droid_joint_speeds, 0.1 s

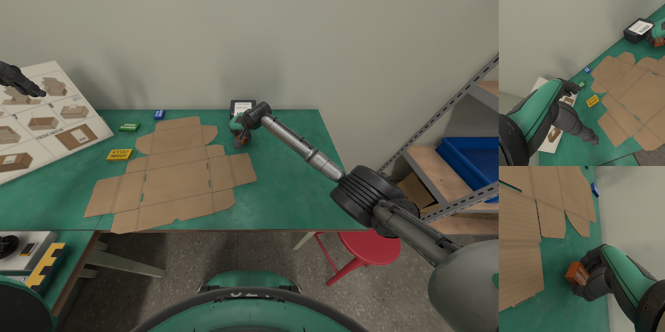R joints 58 6 -53 62 31 -53 -20, 655 26 832, 33 -22 -92, 56 83 0, 35, tips 16 20 124, 21 70 125, 4 70 125, -13 69 122, -28 68 109. L joints 16 65 35 117 72 -104 12, 401 443 1131, 0 0 -100, -100 0 0, 96, tips 15 12 123, 21 -106 124, 4 -106 125, -13 -107 122, -28 -104 102. Torso joints 261. Base. Head 0 46. Camera 126 1 1307, 61 0 -79, 0 -100 0

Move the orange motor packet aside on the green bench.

[-0.28, 0.63, 0.16, 1.04, -0.03, -0.46, 0.30, 0.79, 0.000, 0.000, 0.000, 0.000, 0.000, 0.000, 0.000, 0.000, 0.000, 0.000, 0.000, 0.000, 0.000, 0.000, 0.000, 0.00, 0.01, -0.01, 0.00, 0.00, 0.01, 0.00, 0.00, 0.000, 0.000, 0.000, 0.000, 0.000, 0.000, 0.000, 0.000, 0.000, 0.000, 0.000, 0.000, 0.000, 0.000, 0.000, 0.000, 0.000, 0.000, 0.00, 0.00, 0.00]
